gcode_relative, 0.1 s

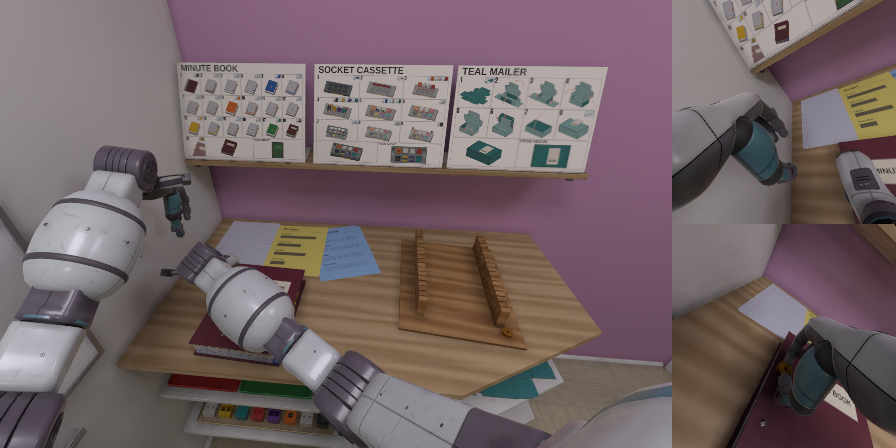R 859 -35 54, 6 -3 -100, 86 -50 6, 9, tips 24 38 132, 26 78 135, 9 56 78. L 922 41 282, 6 -2 -100, -98 20 -6, 52, tips 21 -22 153, 30 -94 154, 6 -94 154. Base. Head -26 34. Camera 122 -40 737, 75 -36 -56, -44 -90 0

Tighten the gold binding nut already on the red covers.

T1 G91 G1 X0.0 Y0.0 Z0.0 A0.0 B0.0 C0.0 S0.0
T1 M100 (thumb) -3.1 -7.0 2.5
T1 M100 (index) -1.0 6.9 3.0
T2 G91 G1 X0.0 Y0.0 Z0.0 A0.0 B0.0 C0.0 S52.0
